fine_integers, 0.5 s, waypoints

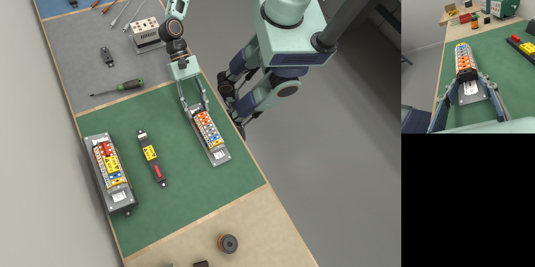R 329 251 40, -29 76 -58, 93 36 0, 55. Base. Camera 422 662 803, -12 -38 -92, -99 9 9
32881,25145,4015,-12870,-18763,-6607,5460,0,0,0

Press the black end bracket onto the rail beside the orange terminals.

32870,25336,2607,-12879,-18758,-6619,4273,-1,-7,-1
